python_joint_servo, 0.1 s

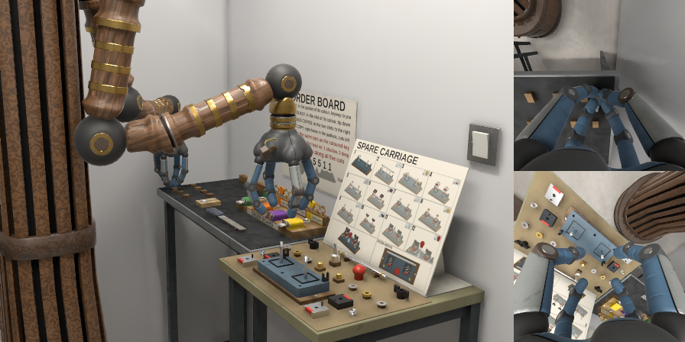R joints 13 -18 -1 130 0 -111 -97, 374 -303 184, 0 0 -100, 10 100 0, 78, tips 0 -49 179, 49 0 179, 0 48 179, -48 0 179. L joints 19 11 34 78 -6 -88 -98, 449 622 20, 0 0 -100, -69 72 0, 9, tips 0 12 179, 18 0 180, 0 -17 181, -14 0 180. Torso joints 678. Base. Camera -354 -1538 598, 46 86 -23, 88 -47 0
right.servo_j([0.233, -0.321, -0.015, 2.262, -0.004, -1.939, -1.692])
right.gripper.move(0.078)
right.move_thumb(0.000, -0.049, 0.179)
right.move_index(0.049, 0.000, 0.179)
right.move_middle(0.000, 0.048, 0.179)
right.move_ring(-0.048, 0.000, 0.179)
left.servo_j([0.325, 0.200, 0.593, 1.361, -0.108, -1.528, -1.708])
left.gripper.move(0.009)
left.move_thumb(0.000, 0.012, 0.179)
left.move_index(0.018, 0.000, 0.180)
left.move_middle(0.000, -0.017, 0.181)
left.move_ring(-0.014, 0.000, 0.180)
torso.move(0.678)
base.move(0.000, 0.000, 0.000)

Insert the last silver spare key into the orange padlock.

right.servo_j([0.233, -0.322, -0.015, 2.263, -0.004, -1.939, -1.693])
right.move_middle(0.000, 0.049, 0.179)
left.servo_j([0.321, 0.196, 0.590, 1.385, -0.110, -1.546, -1.704])
left.gripper.move(0.000)
left.move_thumb(0.000, 0.007, 0.177)
left.move_index(0.008, 0.000, 0.176)
left.move_middle(0.000, -0.006, 0.176)
left.move_ring(-0.006, 0.000, 0.175)
